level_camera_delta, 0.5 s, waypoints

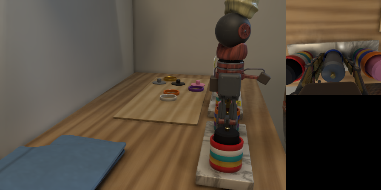R 215 324 718, 0 100 0, 28 0 96, 71. Base. Camera 372, 0 27 96, 100 1 0

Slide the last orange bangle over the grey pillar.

R500501500500500500513 B500500500
